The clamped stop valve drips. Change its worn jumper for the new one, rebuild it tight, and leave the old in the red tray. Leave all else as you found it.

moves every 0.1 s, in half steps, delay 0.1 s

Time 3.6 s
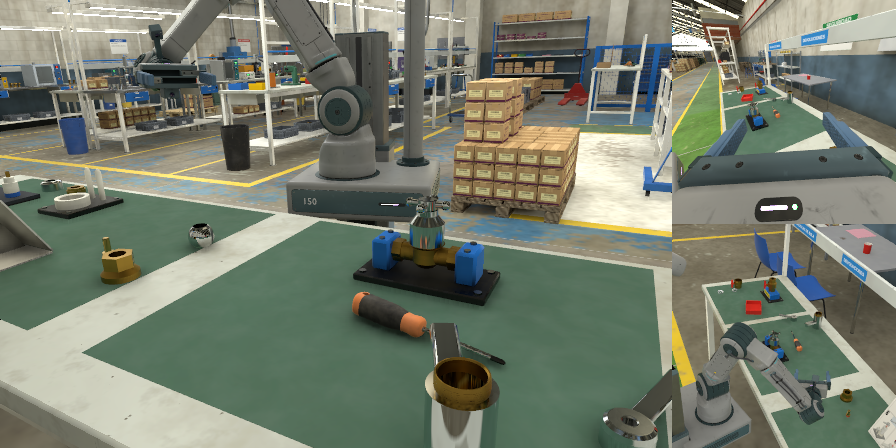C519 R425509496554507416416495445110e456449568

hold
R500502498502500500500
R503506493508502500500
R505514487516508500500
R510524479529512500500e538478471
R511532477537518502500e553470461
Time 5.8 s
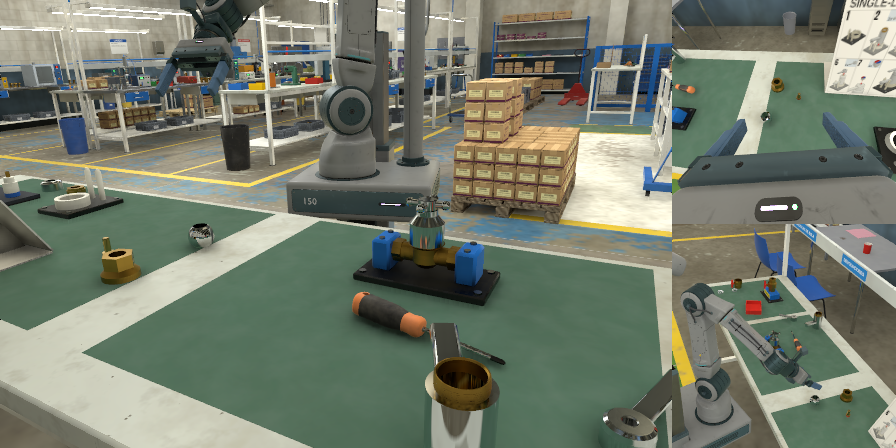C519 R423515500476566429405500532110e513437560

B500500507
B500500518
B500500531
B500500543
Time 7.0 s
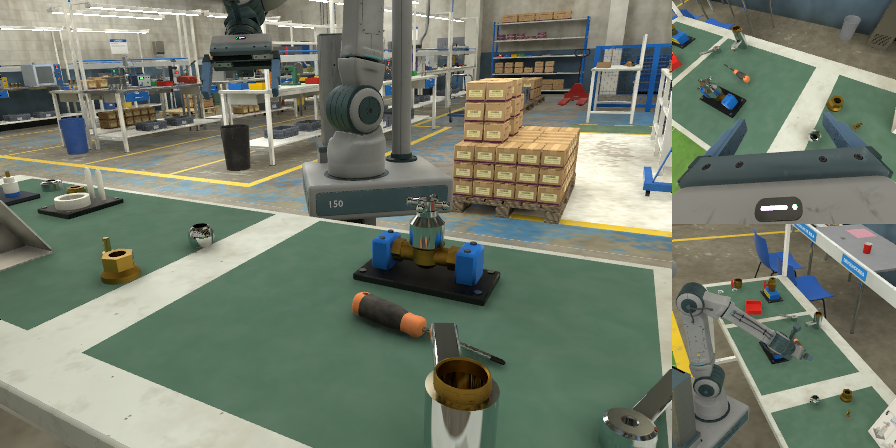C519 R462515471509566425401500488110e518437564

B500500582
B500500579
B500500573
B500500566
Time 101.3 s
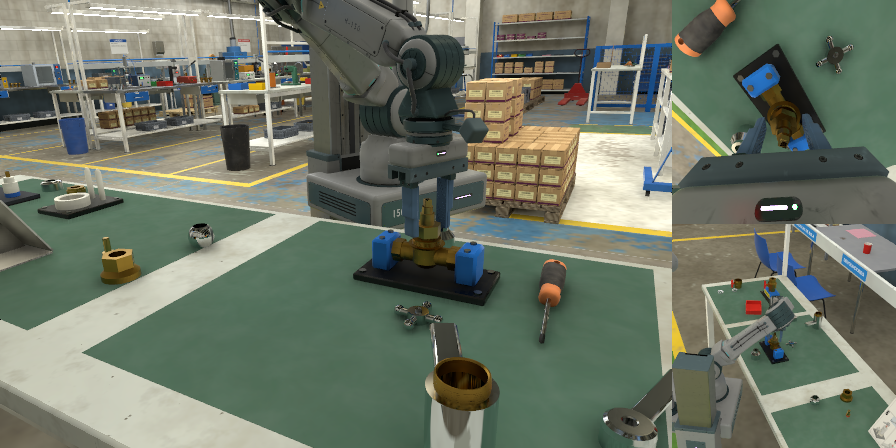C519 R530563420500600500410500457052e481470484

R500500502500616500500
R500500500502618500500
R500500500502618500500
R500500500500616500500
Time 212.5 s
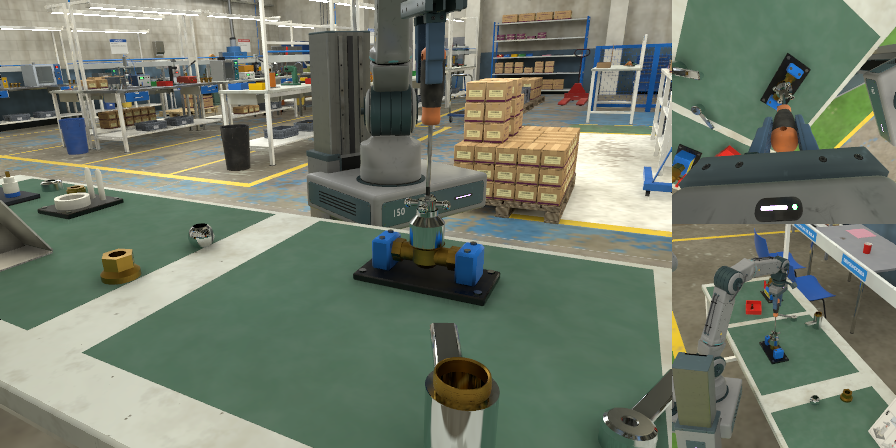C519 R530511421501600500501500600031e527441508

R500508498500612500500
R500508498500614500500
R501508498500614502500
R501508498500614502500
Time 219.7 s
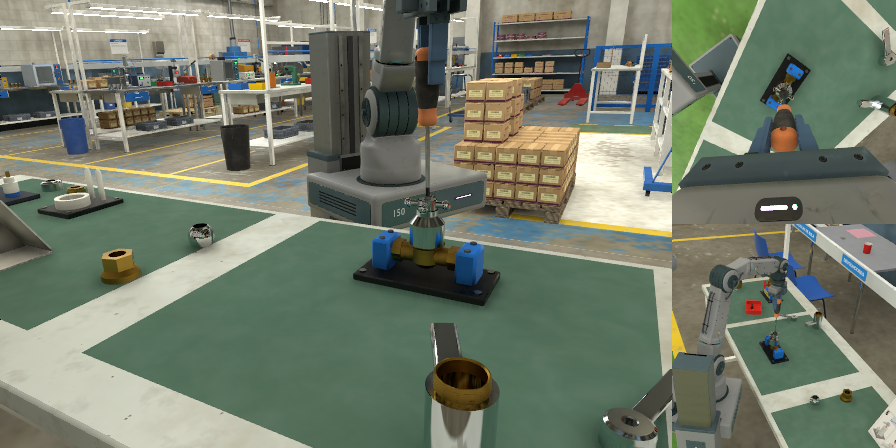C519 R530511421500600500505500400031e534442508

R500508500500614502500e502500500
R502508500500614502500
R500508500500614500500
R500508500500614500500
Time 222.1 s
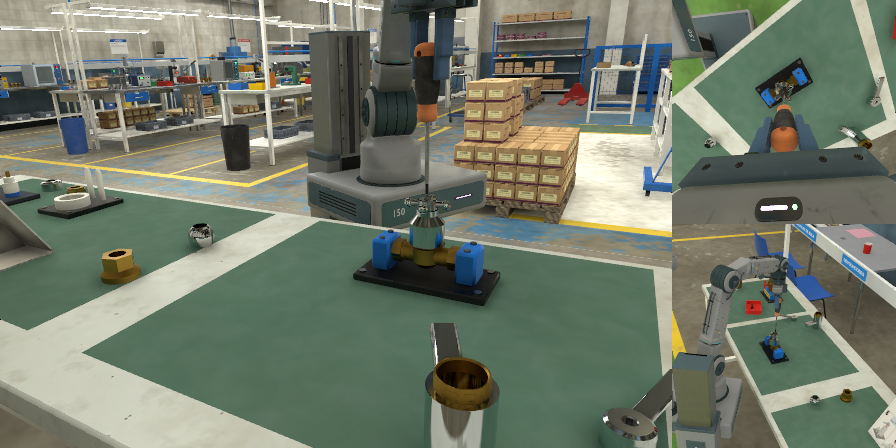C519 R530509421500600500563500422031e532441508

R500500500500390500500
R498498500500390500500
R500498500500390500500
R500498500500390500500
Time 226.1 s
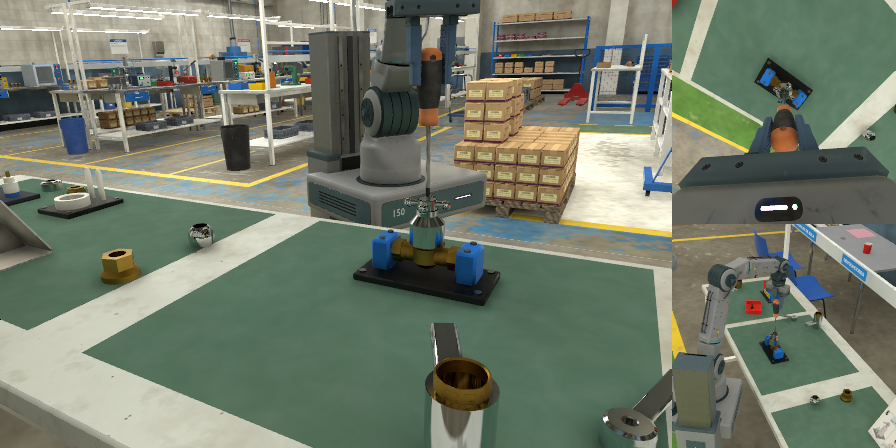C519 R530511421500600500401500487031e537442507

R500508500500502500500
hold
hold
R500498498500494500500
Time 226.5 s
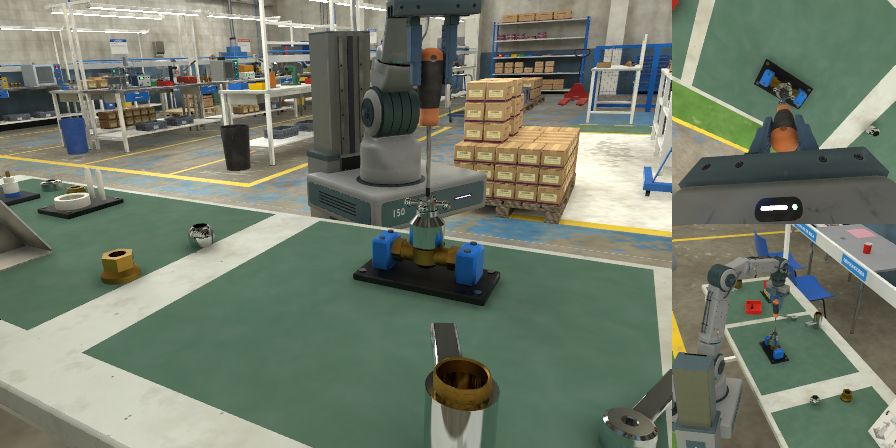C519 R530511421500600500401500488031e537442507

R500490498500480500500
R500488500500446500500
R499492502500412500500
R498496500500394500500
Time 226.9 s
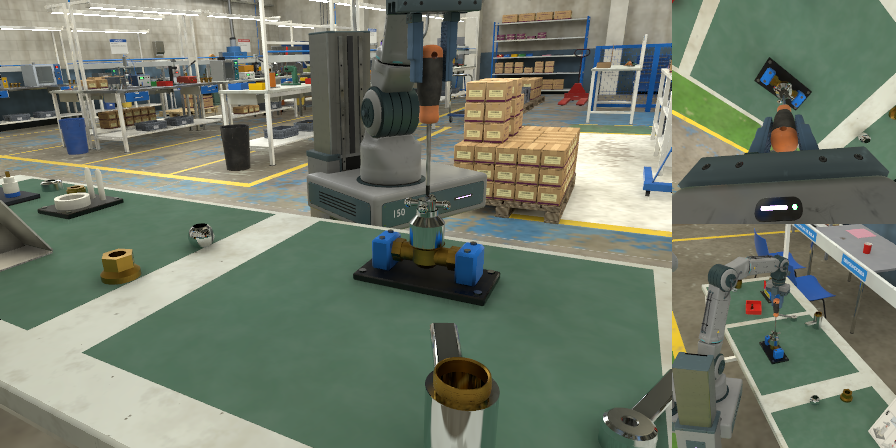C519 R530510421500600500404500471031e536442508

R500500498500390500500
R500500500500390500500
R500500500500390500500
R500498500500390500500
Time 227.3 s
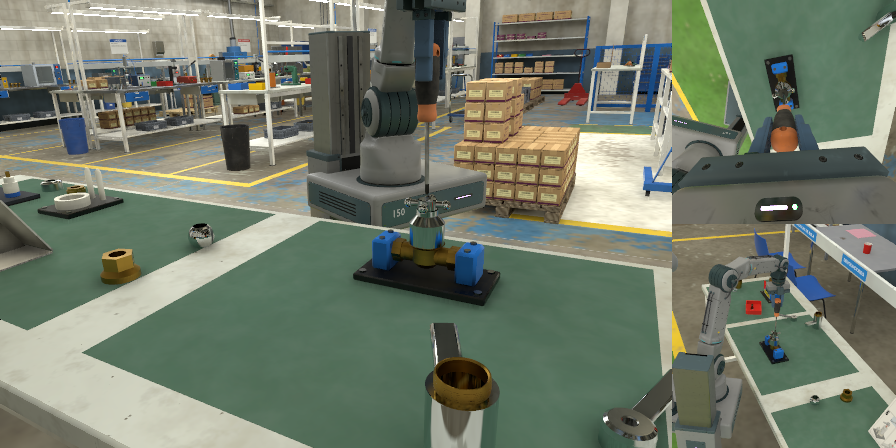C519 R530510421499600500452500412031e535442508

R498500500500390500500
R498500500500390500500
R500500500500390500500
R500500500500390500500
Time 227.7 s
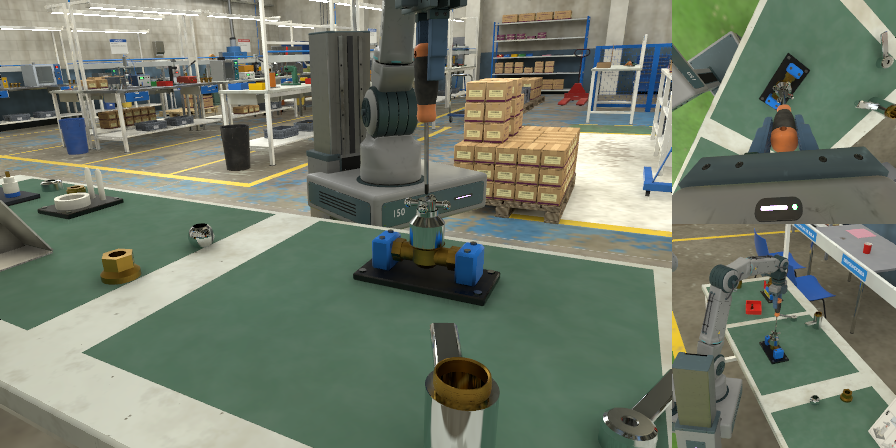C519 R530510421500600499528499404031e533441508

R500500500500390500500
R498498500500390500500
R500498500500390500500
R500500502500390502500
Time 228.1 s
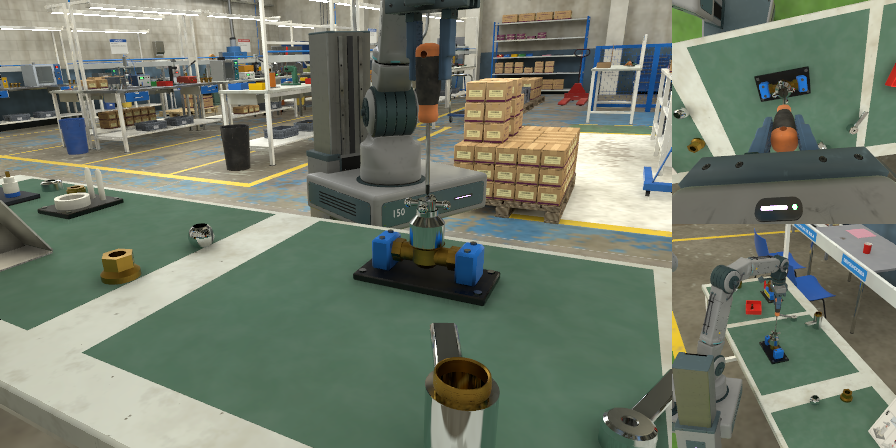C519 R530509421500600499592499461031e531441508

R500500502500390502500
R500500500500390500500
R498498500500390500500
R498500500500390500500
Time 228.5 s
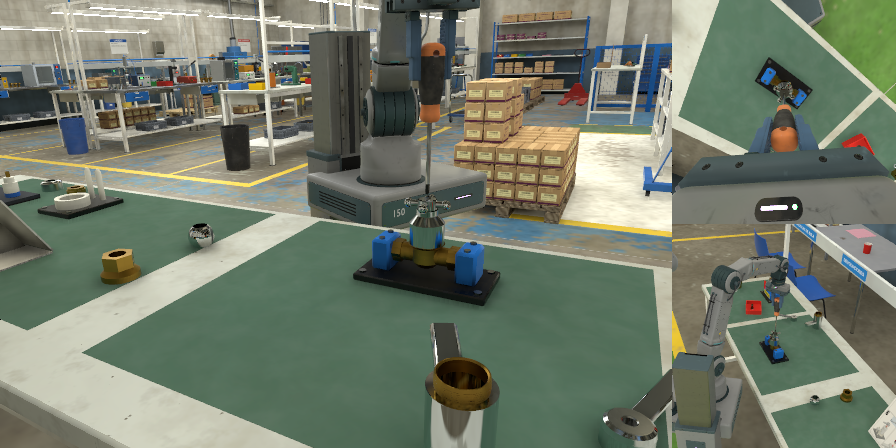C519 R530510421500600499593500537031e530441508

R500500500500390500500
R500500500500390500500
R500498500500390500500
R500498500500390500500
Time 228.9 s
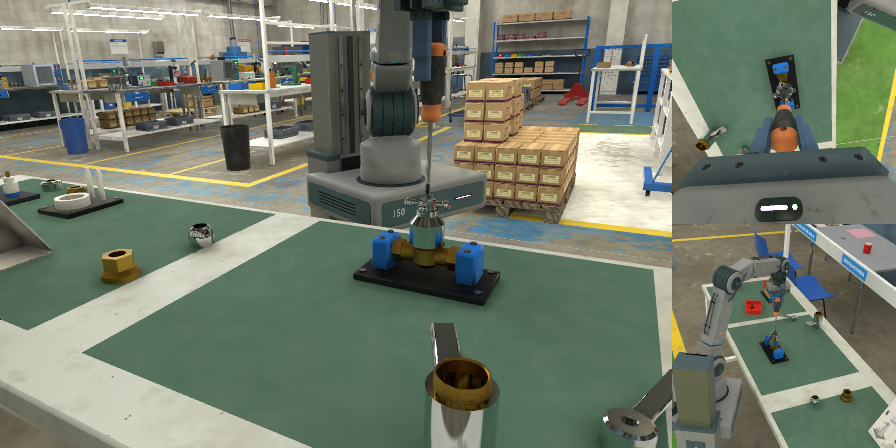C519 R530510421501600500539500592031e529441508

R500502500498398500500
R498510500498434500500
R500518502500480500500
R500514500500540500500
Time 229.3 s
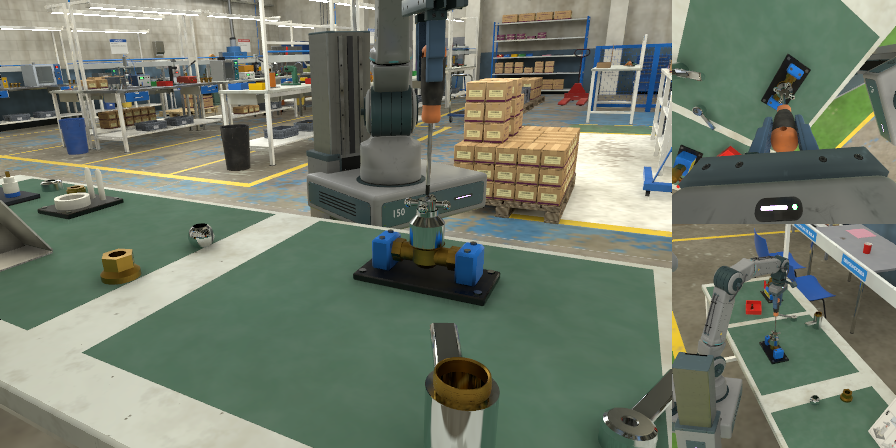C519 R530511421501600500482500598031e528441508

R500508498500586500500
R500508498500608500500
R500508498500612500500
R500508498500614500500
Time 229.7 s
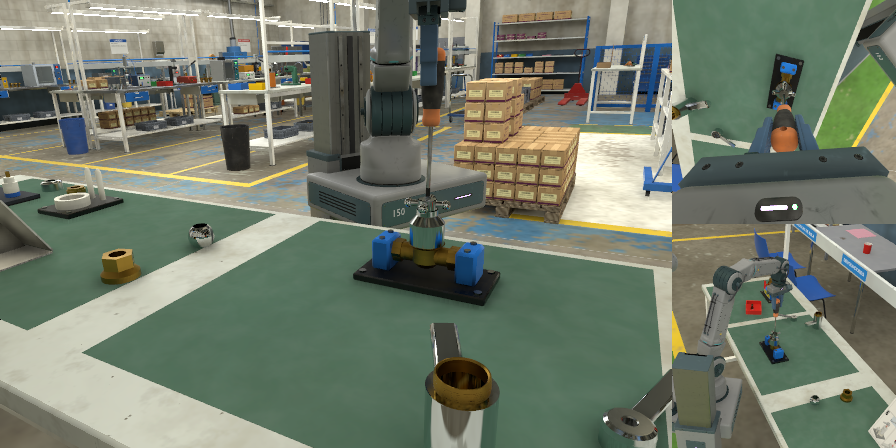C519 R530511421501600500530500595031e529441508

R500508498500614500500
R501508498500614502500
R501508498500614502500
R500508498500614500500
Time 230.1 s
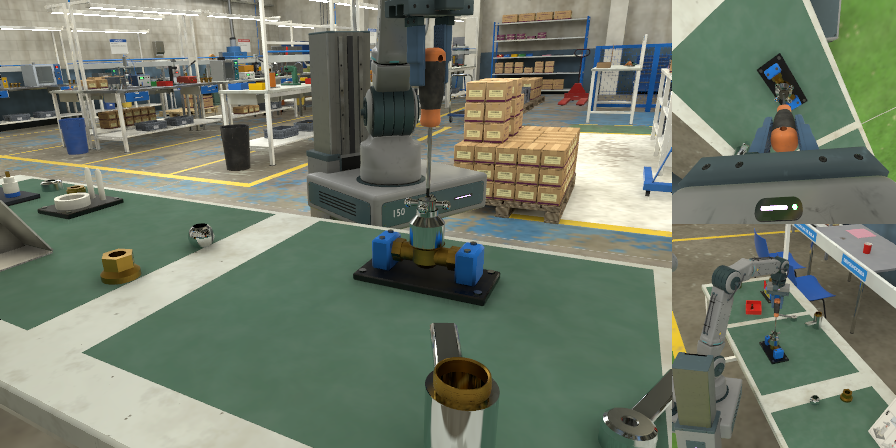C519 R530511421501600500593500537031e531441508

R498508499500614500500e500500500
R500508498500614500500
R500508498500614502500
R500508498500614502500
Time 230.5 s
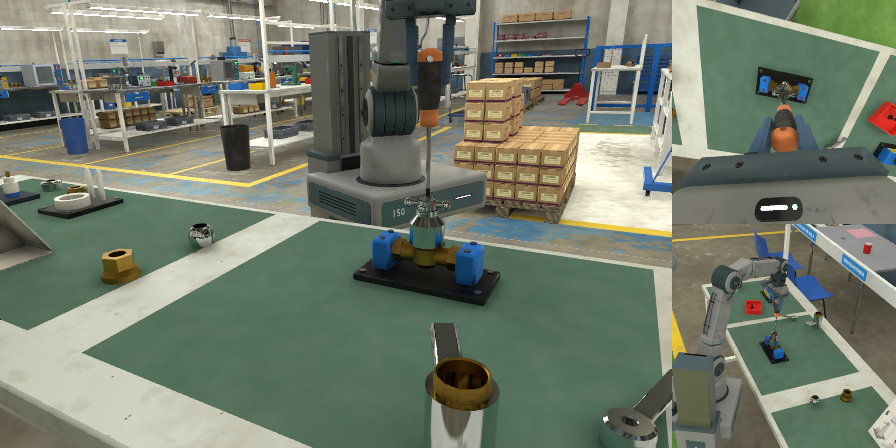C519 R530511421501600500595499468031e531441508

R500508498500614502500
R500508498500614502500
R500508498500614502500
R500508498500614502500
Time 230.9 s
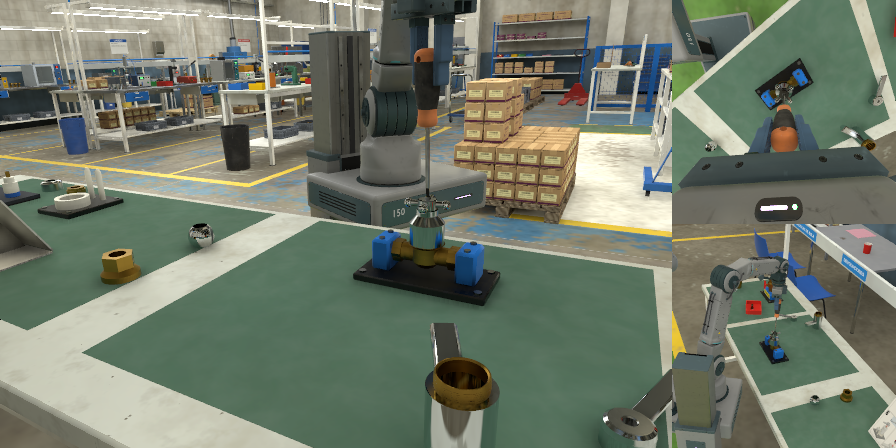C519 R530511421500600500535500406031e533442508

R500508498500614500500
R500508498500614502500
R500508500500614502500
R500508500500614502500
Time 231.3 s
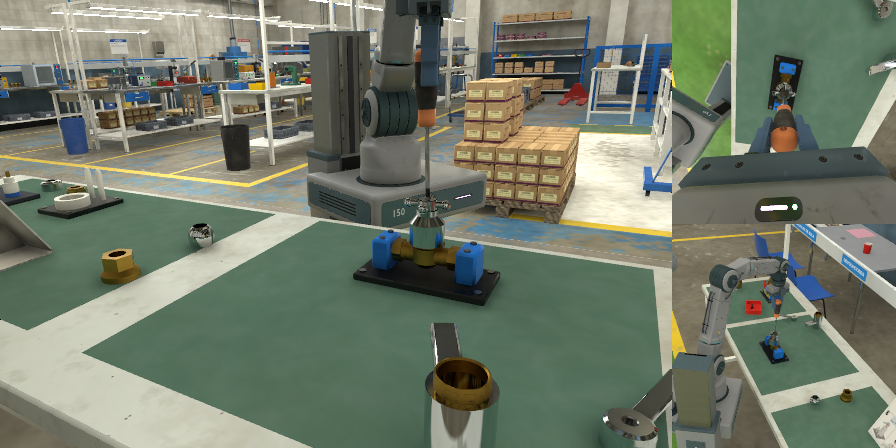C519 R530511421500600500457500410031e535442507

R500508500500616500500
R500508500500616500500
R502508500500606500500
R502508500500568500500
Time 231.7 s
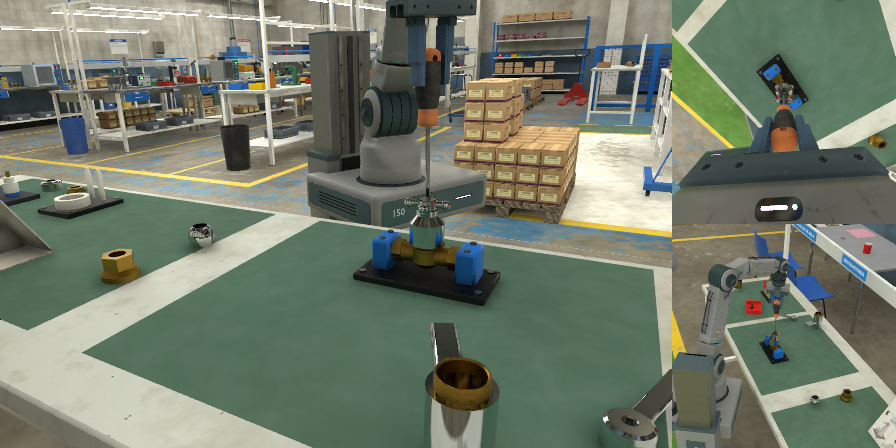C519 R530511421500600500405500468031e537442507

R502508500500530500500
hold
hold
R500498498500492500500
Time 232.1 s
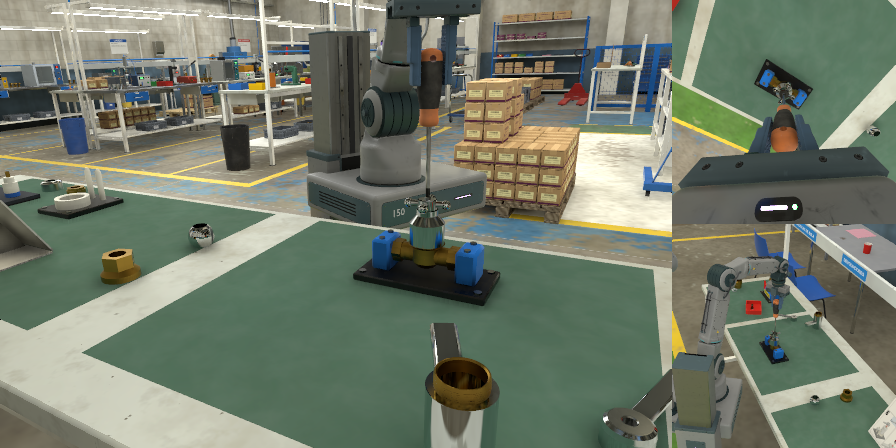C519 R530511421500600500401500488031e537442508

R500490498500478500500
R500488500500446500500
R500492500500414500500
R500496500500394500500
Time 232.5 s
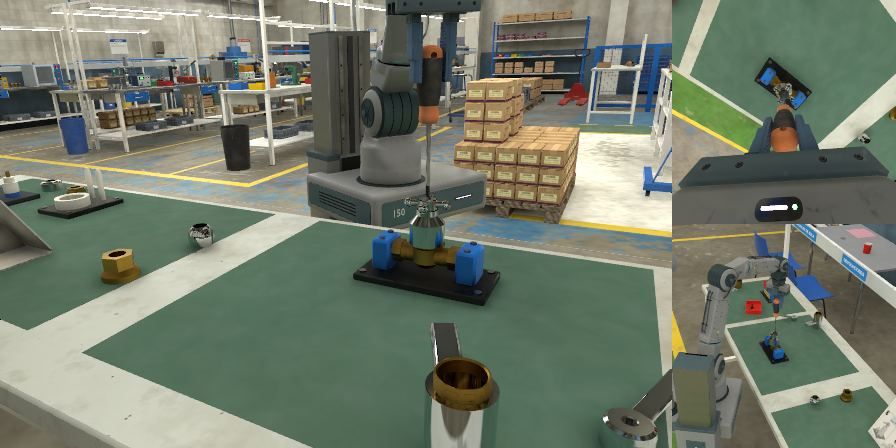C519 R530510421500600500407500462031e536442508

R500500498500390500500
R500500500500390500500
R500498502500390500500
R498498500500390500500
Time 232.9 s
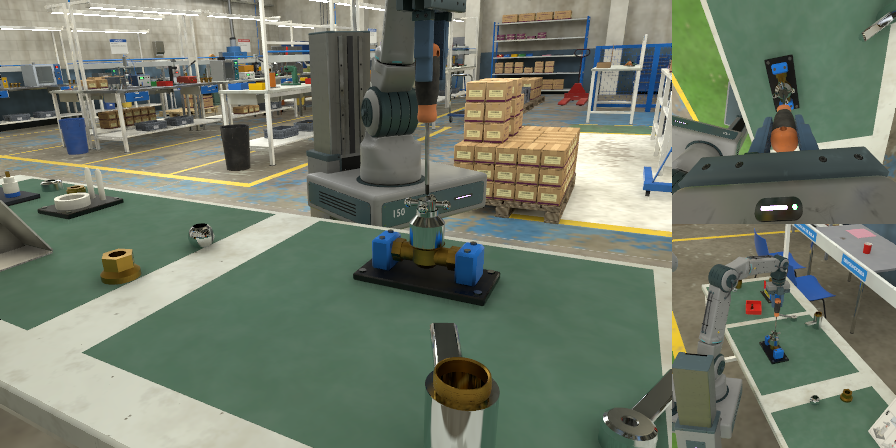C519 R530510421499600500461500408031e535442508

R498500500500390500500
R500500500500390500500
R500500500500390500500
R500500500500390500500
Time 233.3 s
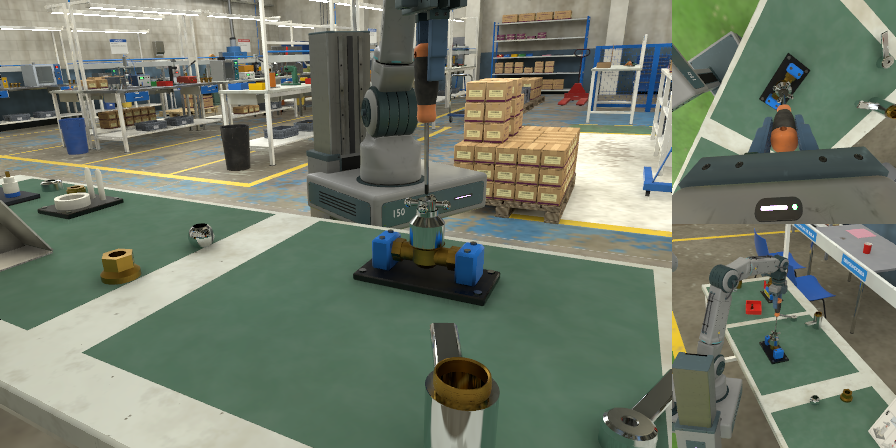C519 R530510421500600499528500404031e533441508

R498500500500390500500
R498500500500390500500
R500500500500390500500
R500500500500390500500
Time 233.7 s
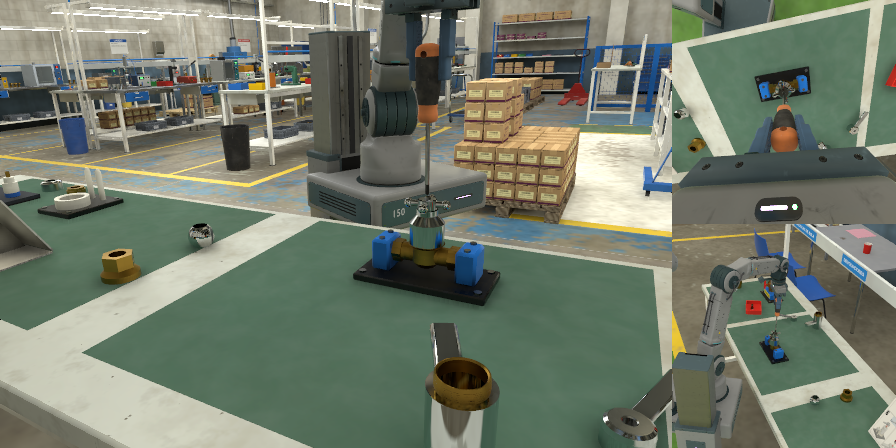C519 R530510421500600499592499461031e532441508

R500498500500398500500
R498498500500434500500
hold
hold
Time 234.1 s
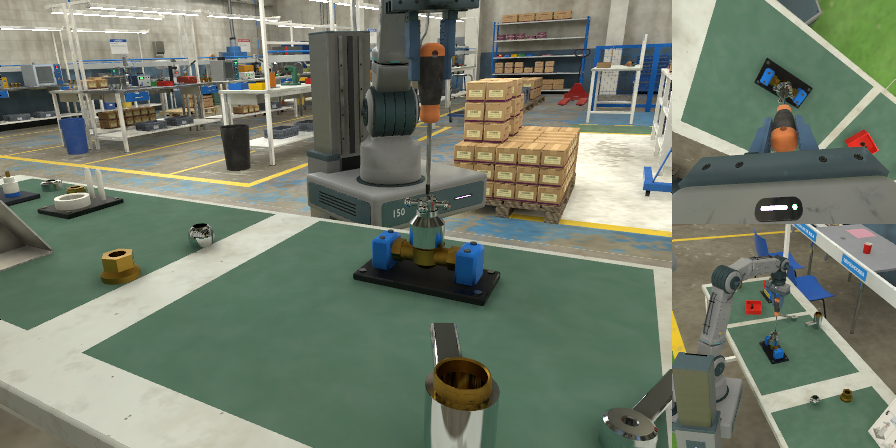C519 R530510421501600500598499518031e531441508

R500500502500500500500
hold
hold
R500500502
R501502504
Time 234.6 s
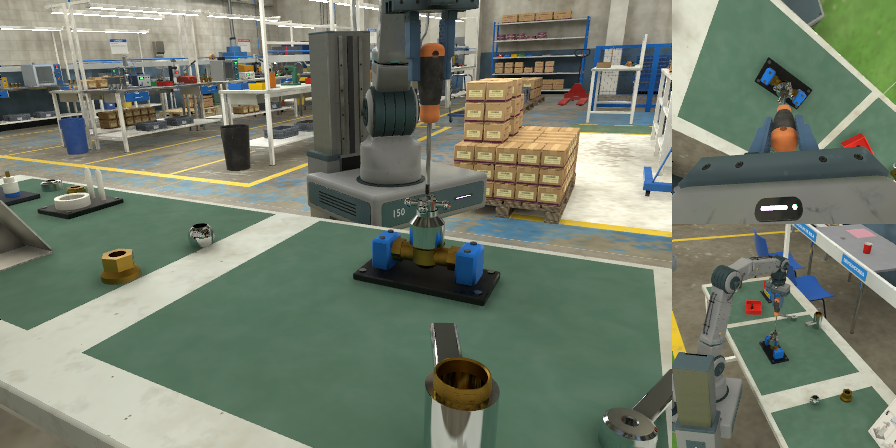C519 R530510421501600500598499518031e531441508

R501510504
R500516502500506500500
R500514498500538500500
R500508500500574502500
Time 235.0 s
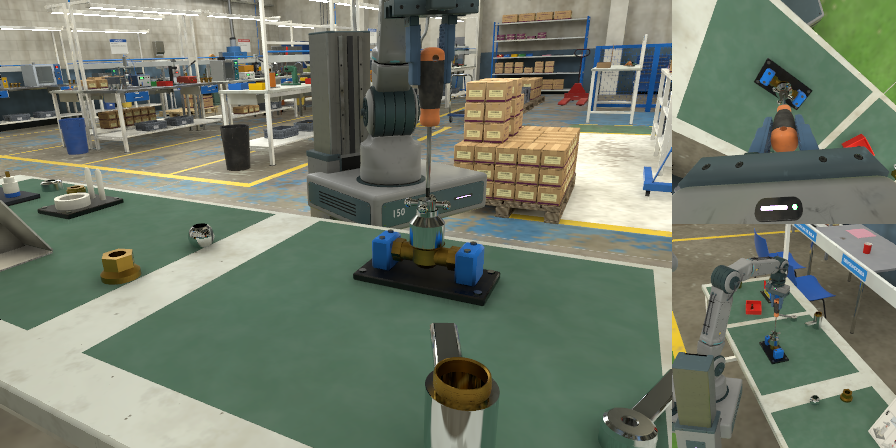C519 R530511421501600499599499517031e531441509

R501508498500594502500
R500508498502598501500
R500508498502598500500
R500508498500596500500
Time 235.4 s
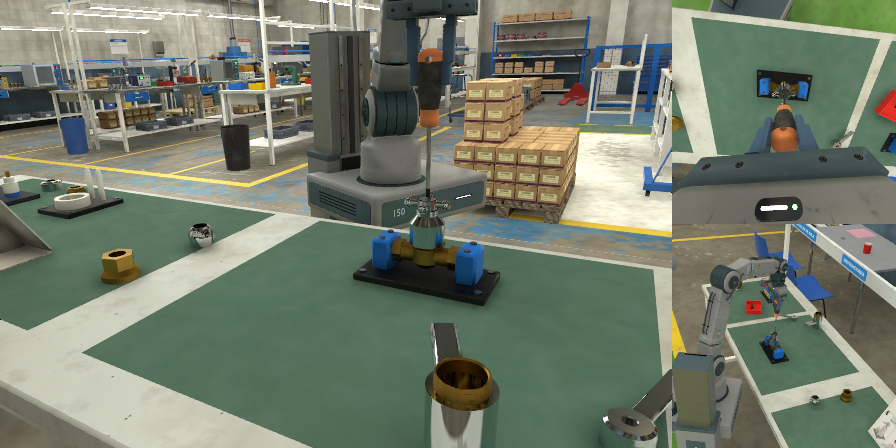C519 R530511421500600499588499452031e532441508

R500508500500584502500
R500508498500566500500
R498508499500540500500
hold
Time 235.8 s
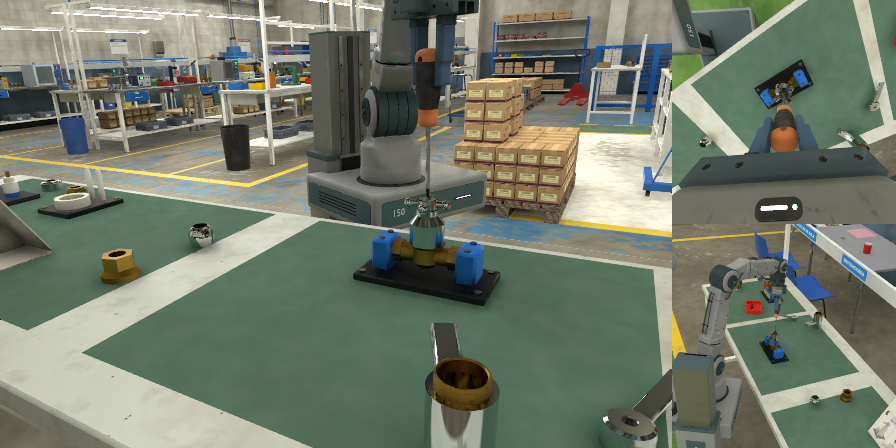C519 R530511421500600499551499414031e533441508

hold
hold
R500508498500528502500e495500497
R501508498502548501500
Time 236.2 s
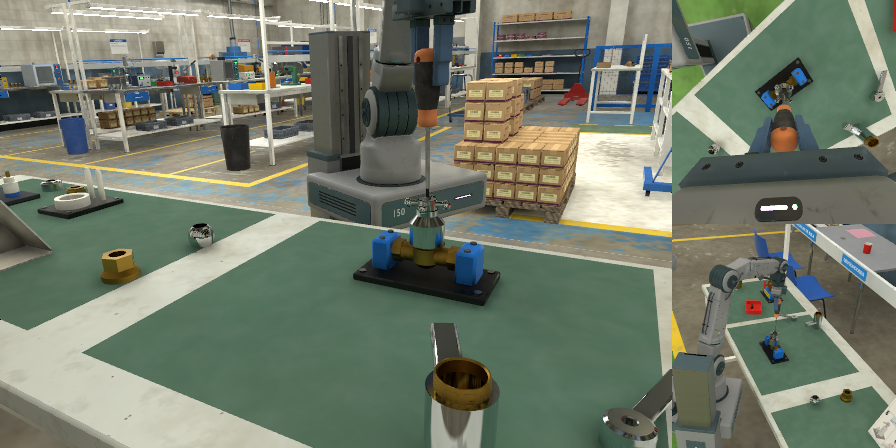C519 R530511421500600499548499412031e533441509

R501508498502540500500
hold
hold
R500508500500502500500
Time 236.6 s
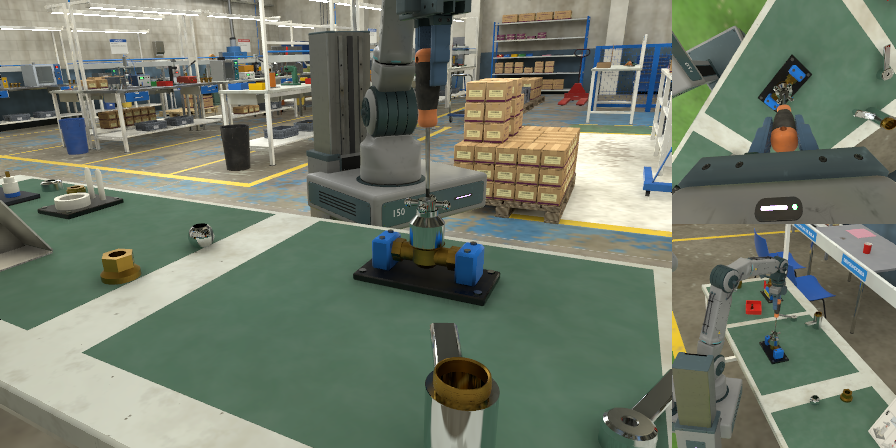C519 R530511421500600500528500404031e533441508

hold
R500508500500500500504
R500508498500492500500
R500506498500484500500
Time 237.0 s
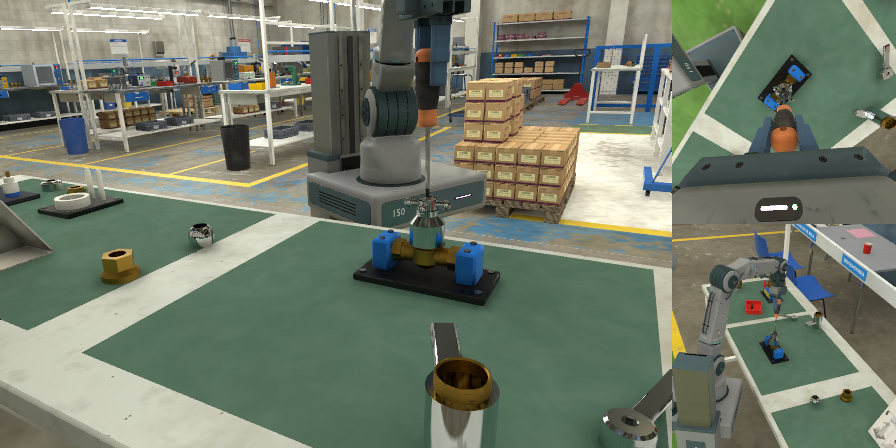C519 R530511421500600499529499404031e533441508

R501492498
R499480496500500500500
R496478484494514493500
R489492472488524482500
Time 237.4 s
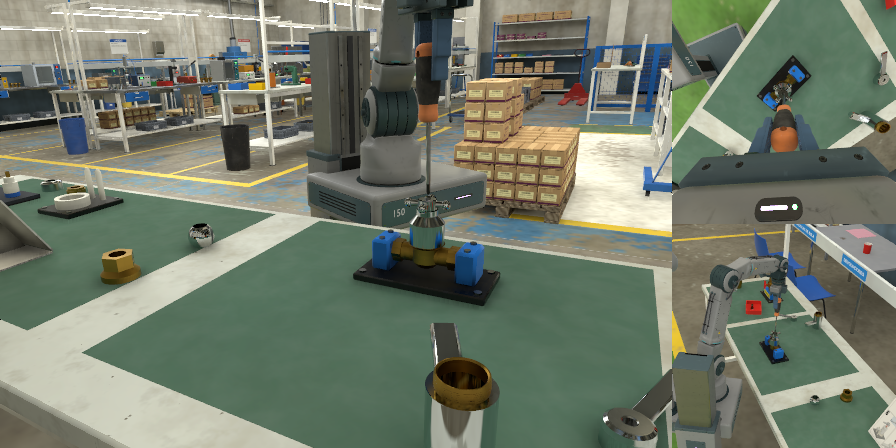C519 R530508420501600498530498405031e532441508

R484518457484534475500
R482540449483540471500
R483554446484542467500
R483558446486540464500
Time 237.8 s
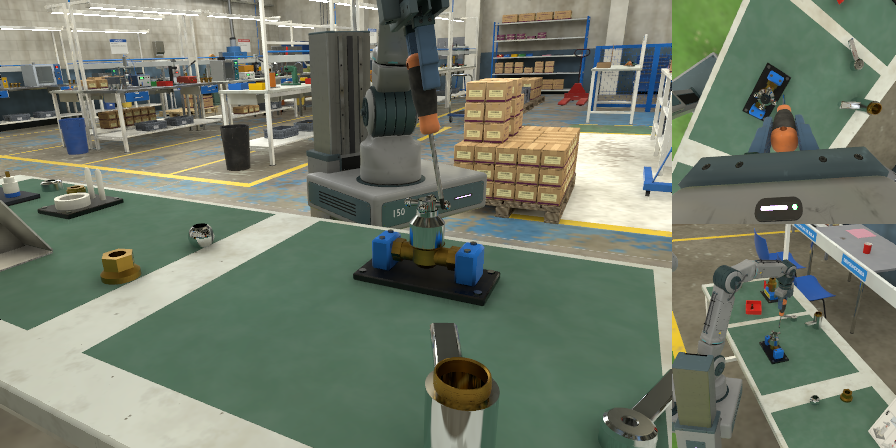C519 R527515410519597484502483401031e530443505

R482560447487540462500
R482562447489540461500
R482564449491538461500
R482564449492536459500
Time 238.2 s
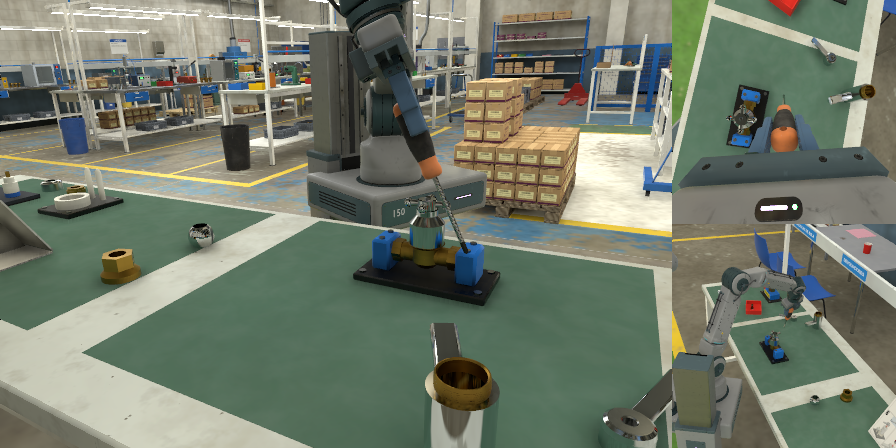C519 R523528399538587469470480407031e525446496

R480568449494536456500
R480572447496534456500
R482578451498532457500
R486580456501526459500
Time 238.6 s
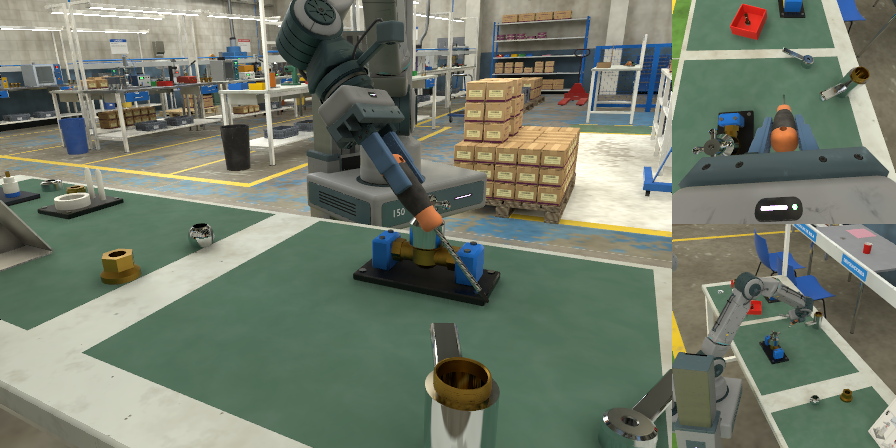C519 R519543388553572456444491418031e516455484

R489576470500518471500
R492570485498510484500
R491564504
R481564517
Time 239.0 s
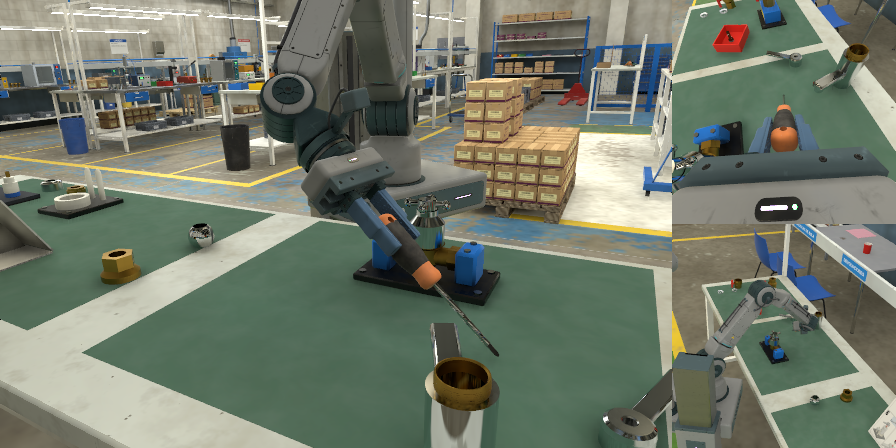C519 R518556384559564451436500423031e510462476

R474568522
R474576522502500501504
R482572519
R489564513502498501500
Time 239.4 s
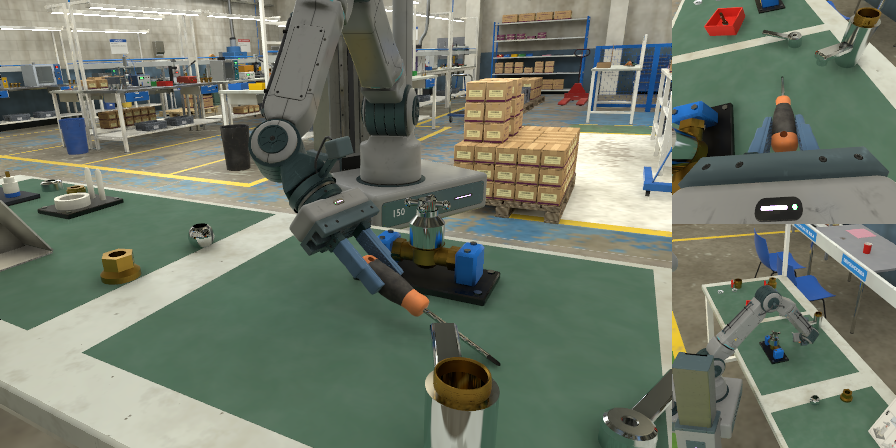C519 R512572389559563450436500423032e503470471

R493550506
R499536502
R499520502
hold
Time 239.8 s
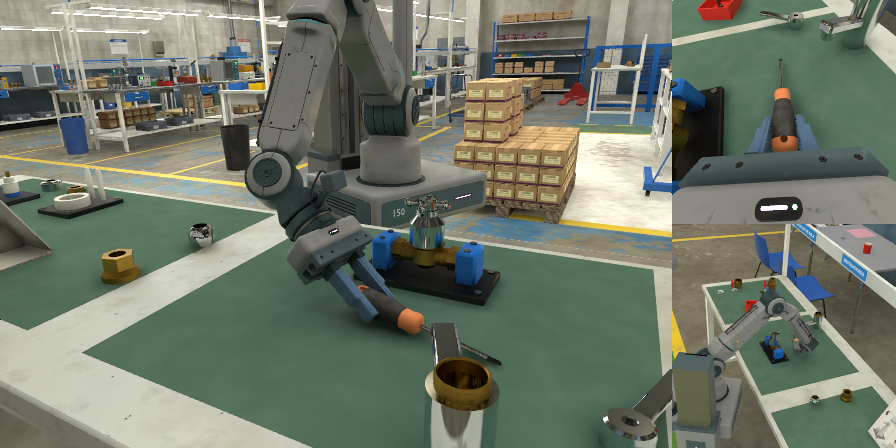C519 R511579389560563450436500423032e501474468

R500504500503500503500
hold
R500502500503500503528
hold
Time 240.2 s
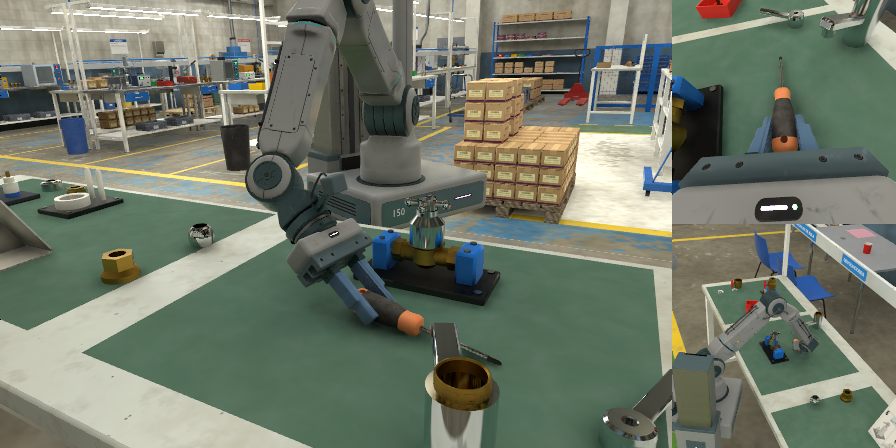C519 R511580389560563451436500423034e501474468

R502500500500500502500
hold
R499496502
R485480514
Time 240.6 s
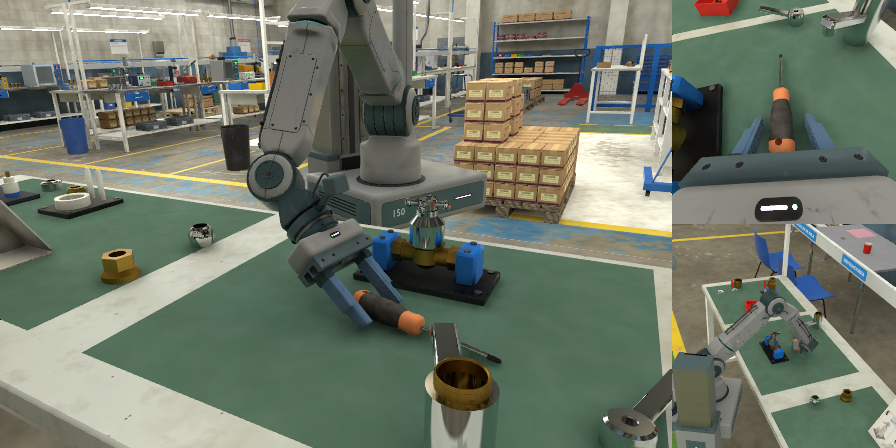C519 R511580389559564451436500423059e501474468

R472462531
R472444549
R481434562
R493430565
